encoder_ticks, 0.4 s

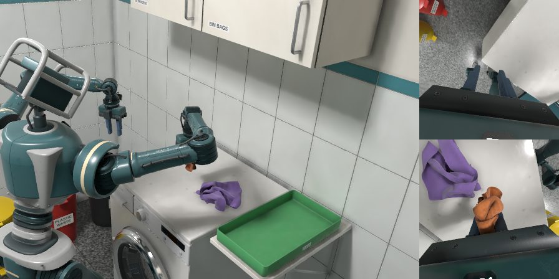R joints 111 55 -110 95 -78 86 -13, 482 -303 996, 0 0 -100, -78 63 0, 20. L joints 109 24 -105 86 -70 81 -120, 498 78 1019, 0 -7 -100, 2 -100 7, 40. Torso joints 380. Base. Camera -832 -957 1854, 82 36 -46, 43 -90 6
3311,2675,799,3134,1156,3030,1900,20,3292,2326,857,3028,1253,2974,679,40,380,0,0,2048

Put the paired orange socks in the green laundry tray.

3311,2674,799,3134,1156,3031,1898,10,3292,2326,857,3028,1253,2974,680,40,380,0,0,2025
